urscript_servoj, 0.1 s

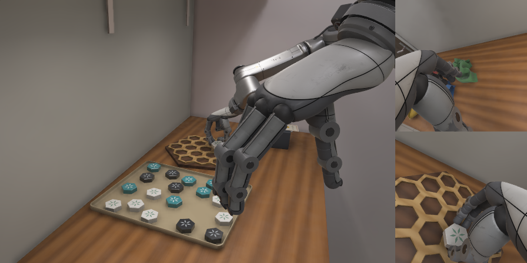R joints -40 89 14 88 -122 42 -116, 361 -756 59, 0 1 -100, 54 -84 -1, 36, tips 14 20 134, 26 72 135, 7 73 135, -11 45 62. L joints 87 41 -64 119 61 -98 92, 613 5 351, 0 0 -100, -100 0 0, 104, tips 9 10 133, 25 -112 135, 6 -113 135, -11 -113 131. Torso joints 778. Base. Camera 793 254 514, -31 -88 -36, -95 32 4
servoj([-0.7047, 1.5456, 0.2394, 1.5388, -2.1357, 0.7358, -2.0221]) # right
rq_move(166) # right
set_thumb([0.014, 0.020, 0.134]) # right
set_index([0.026, 0.072, 0.135]) # right
set_middle([0.007, 0.073, 0.135]) # right
set_ring([-0.011, 0.045, 0.062]) # right
servoj([1.5249, 0.7116, -1.1199, 2.0740, 1.0656, -1.7157, 1.5984]) # left
rq_move(0) # left
set_thumb([0.009, 0.010, 0.133]) # left
set_index([0.025, -0.112, 0.135]) # left
set_middle([0.006, -0.113, 0.135]) # left
set_ring([-0.011, -0.113, 0.131]) # left
set_torso([0.778])
set_base([0.000, 0.000, 0.0000])

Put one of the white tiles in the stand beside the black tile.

servoj([-0.5943, 1.5391, 0.1675, 1.4260, -2.1421, 0.8178, -1.9532]) # right
rq_move(202) # right
set_thumb([0.014, 0.029, 0.132]) # right
set_index([0.026, 0.067, 0.134]) # right
set_middle([0.007, 0.070, 0.133]) # right
set_ring([-0.011, 0.046, 0.061]) # right
set_base([0.000, 0.000, 0.0003])
